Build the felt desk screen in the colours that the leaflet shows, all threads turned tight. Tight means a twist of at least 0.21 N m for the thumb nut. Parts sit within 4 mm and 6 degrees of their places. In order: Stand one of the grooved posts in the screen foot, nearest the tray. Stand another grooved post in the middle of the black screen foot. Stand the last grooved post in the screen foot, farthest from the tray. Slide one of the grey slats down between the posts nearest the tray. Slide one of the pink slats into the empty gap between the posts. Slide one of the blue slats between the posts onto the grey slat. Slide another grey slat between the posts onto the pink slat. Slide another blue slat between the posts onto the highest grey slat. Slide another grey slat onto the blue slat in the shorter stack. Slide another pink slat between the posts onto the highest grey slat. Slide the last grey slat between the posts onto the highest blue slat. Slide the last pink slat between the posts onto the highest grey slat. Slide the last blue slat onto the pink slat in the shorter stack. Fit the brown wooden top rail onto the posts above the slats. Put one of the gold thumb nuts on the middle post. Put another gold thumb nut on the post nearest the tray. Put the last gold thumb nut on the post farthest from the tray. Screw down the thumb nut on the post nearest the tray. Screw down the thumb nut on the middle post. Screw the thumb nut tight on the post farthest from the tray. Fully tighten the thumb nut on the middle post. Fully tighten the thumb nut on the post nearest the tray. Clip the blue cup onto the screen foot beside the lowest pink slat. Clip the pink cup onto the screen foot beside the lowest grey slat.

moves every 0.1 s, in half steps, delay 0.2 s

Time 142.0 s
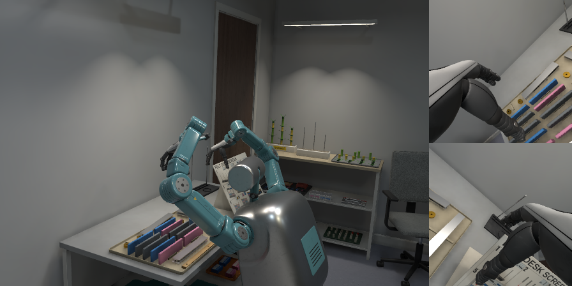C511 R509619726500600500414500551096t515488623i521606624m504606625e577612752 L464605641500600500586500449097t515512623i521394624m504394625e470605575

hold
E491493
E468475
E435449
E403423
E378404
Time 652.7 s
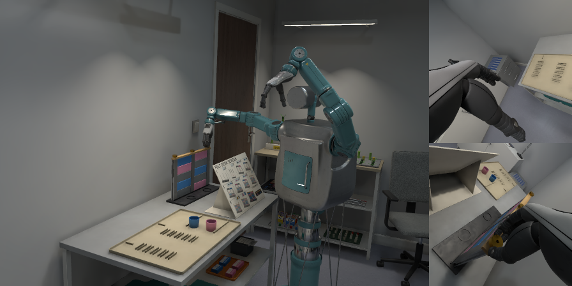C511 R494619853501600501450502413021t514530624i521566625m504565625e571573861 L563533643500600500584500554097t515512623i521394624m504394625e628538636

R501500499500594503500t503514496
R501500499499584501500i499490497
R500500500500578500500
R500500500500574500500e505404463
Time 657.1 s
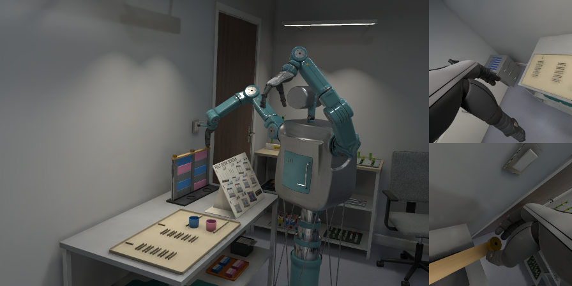C511 R493618853500600500469500595036t515521624i521572625m504572625e564534840 L563533643500600500584500554097t515512623i521394624m504394625e628538636

R501500499499392501500
R500500500499404501500
R499500501500418500500e549544545
R499500501500426500500e543570556
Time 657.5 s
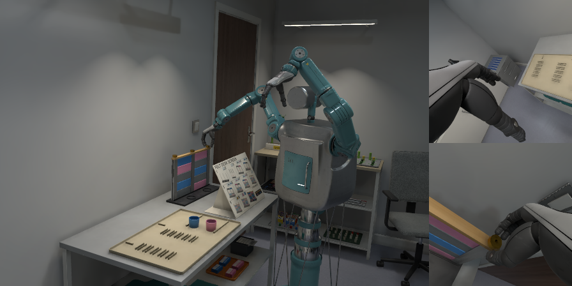C511 R494618853500600499411501546036t515521624i521572625m504572625e580537849 L563533643500600500584500554097t515512623i521394624m504394625e628538636

R500500500500428500500
R500500500500428500500
R500500500501430501500
R500500500501428501500
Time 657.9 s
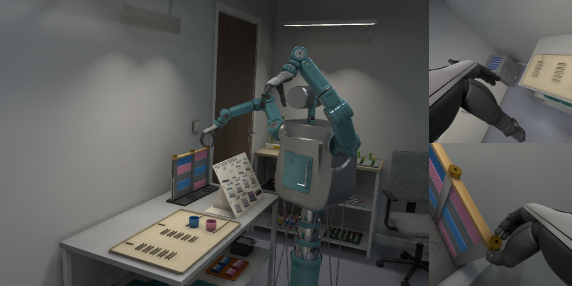C511 R494618853500600499401500488036t515521624i521572625m504572625e588553859 L563533643500600500584500554097t515512623i521394624m504394625e628538636

R500500500501422499500
R499500501501414499500
R499500501501406501500
R499500501501402501500
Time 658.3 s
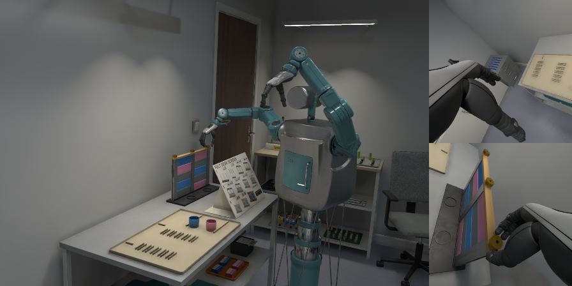C511 R494619853501600500424500435036t515521624i521572625m504572625e582569863 L563533643500600500584500554097t515512623i521394624m504394625e628538636

R500498500501400499500
R500500500501402499500
R500502503503408500500
R500504503501430499500
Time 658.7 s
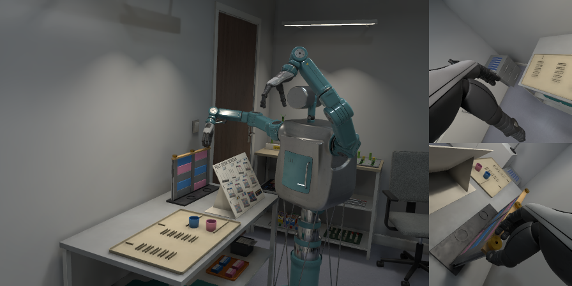C511 R494618853500600500477500403036t515521624i521572625m504572625e562577858 L563533643500600500584500554097t515512623i521394624m504394625e628538636

R501504501501456499500
R501504501501478499500
R501502501
R500502500501498499500
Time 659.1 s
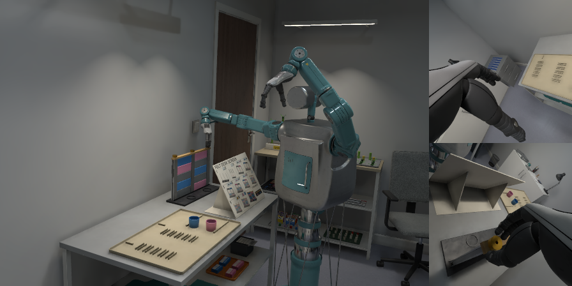C511 R494619853500600499514499401036t515521624i521572625m504572625e550580851 L563533643500600500584500554097t515512623i521394624m504394625e628538636

hold
Rt500502500m501499500
Rt500506500i500496500m501495500
R500500500501502501500
Rt500505500i500496500m500495500
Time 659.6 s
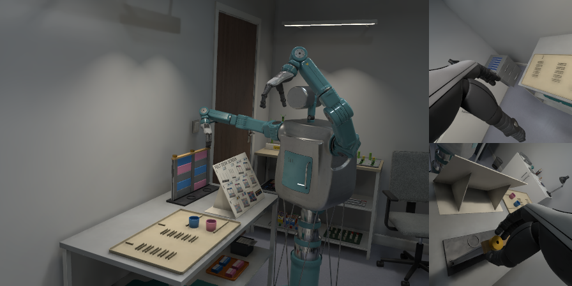C511 R494619853500600500515500401033t515523624i521571625m504571626e550580851 L563533643500600500584500554097t515512623i521394624m504394625e628538636

R501500501500504500500t500504500i500496500m500495500
R500500500501506499500t500504500i500496500m500495500
R500500500501508499500t500504500i500498500m500499500
R501500501500516500500t500501500i499500500m500499499
